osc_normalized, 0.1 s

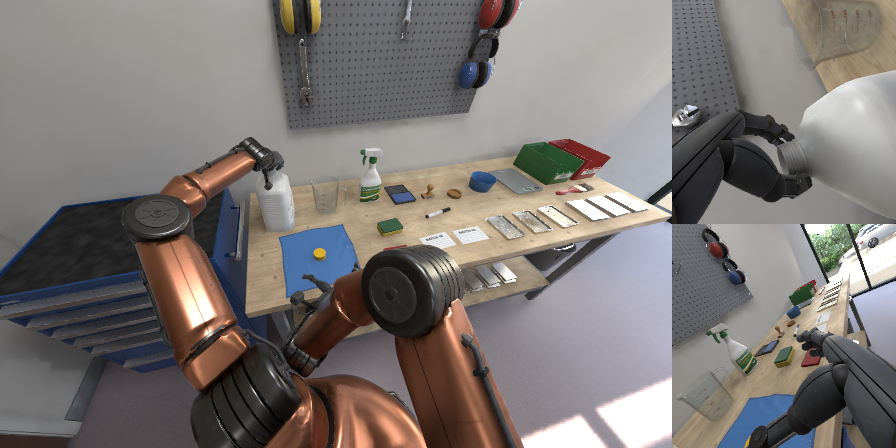R 341 236 186, 69 71 -14, 72 -70 0, 81, tips 13 -31 89, 18 110 89, 4 111 91, -11 111 88. L 553 628 259, 15 68 -71, -98 20 -1, 39, tips 12 -15 104, 22 -65 105, 6 -67 106, -8 -36 47. Camera 50 42 697, 61 37 -70, 52 -86 0

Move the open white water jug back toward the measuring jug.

[0.000, 0.000, 0.000, 0.000, 0.000, 0.000, -1.00, 0.000, 0.000, 0.000, 0.000, 0.000, 0.000, 0.000, 0.000, 0.000, 0.000, 0.000, 0.000, 0.000, 0.000, 0.000, 0.000, 0.000, 0.000, -0.54, -0.001, 0.025, 0.000, -0.004, -0.027, 0.000, -0.004, -0.026, 0.000, 0.000, 0.003, 0.013]
